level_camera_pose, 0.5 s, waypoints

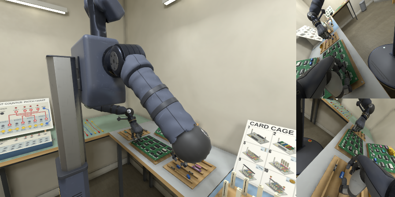R 166 480 648, 0 100 0, -57 0 82, 16, tips 17 25 106, 17 69 107, 6 43 74, -10 41 66, -21 39 60. L -93 487 913, 0 100 0, -65 0 76, 11, tips 18 -28 107, 18 -63 108, 6 -45 63, -10 -43 56, -22 -42 50. Base. Camera 506, 0 18 98, 100 0 0
R541620412500600500443500582016t500500500i500500500m500500500r500500500l500500500 L477622478500600500435500576011t500500500i500500500m500500500r500500500l500500500 B500500500

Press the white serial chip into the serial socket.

R542625412500600500443500582009t500505500i500495500m500501500l500500499 L477623478500600500435500576011t500501500i500499500m500501500l501501500
